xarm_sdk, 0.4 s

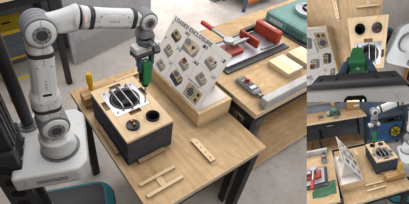R 451 112 364, 0 0 -100, -94 -35 0, 42. Base. Camera 249 -859 1143, 17 69 -70, 98 -22 2
arm.set_servo_cartesian([451.4, 112.2, 364.3, 179.8, 0.1, -69.7])
arm.set_gripper_position(323)
base.move(0.0, 0.0, 0.0)

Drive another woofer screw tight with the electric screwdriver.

arm.set_servo_cartesian([451.5, 112.3, 354.8, 179.7, 0.1, -69.7])
arm.set_gripper_position(227)
